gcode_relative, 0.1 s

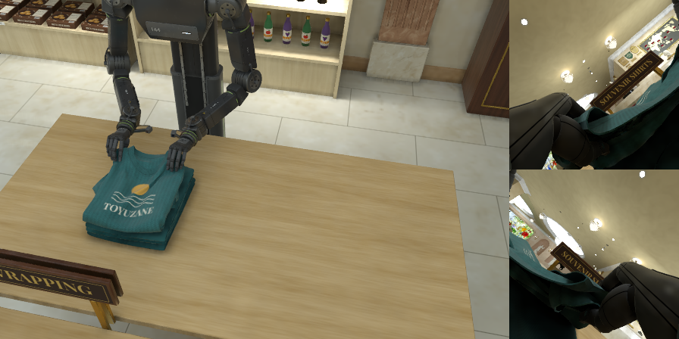R 525 -95 903, 80 6 -60, 60 5 80, 5, tips 13 26 105, 18 45 106, 2 44 106, -11 40 103, -23 40 92. L 530 95 902, 79 -10 -60, -60 8 -80, 7, tips 13 -24 105, 19 -44 106, 3 -43 107, -11 -41 103, -23 -40 92. Base. Camera 1599 589 2055, -69 -13 -71, -20 98 1

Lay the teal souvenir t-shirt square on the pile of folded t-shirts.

T1 G91 G1 X-2.9 Y0.5 Z-3.1 A0.0 B-0.2 C-0.1 S0.0
T2 G91 G1 X-2.9 Y0.2 Z-3.6 A0.0 B0.0 C0.0 S0.5
